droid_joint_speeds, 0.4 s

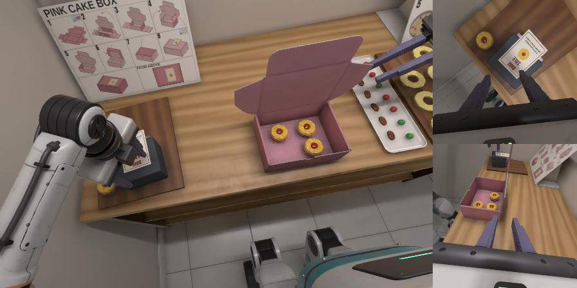R joints 90 56 -94 73 -34 73 -82, 536 -202 162, 1 82 -57, 100 -1 0, 35. L joints 117 81 -109 107 89 -96 87, 407 464 130, 6 12 -99, 89 -46 0, 72. Torso joints 322. Base. Camera 209 248 627, 41 0 -91, -17 -98 -8

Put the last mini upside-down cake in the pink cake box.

[0.00, 0.00, 0.00, 0.00, 0.00, 0.00, 0.00, 0.72, -0.14, 0.11, 0.06, -0.64, -0.14, 0.06, -0.29, 0.44, 0.000, 0.000, 0.000, 0.000]
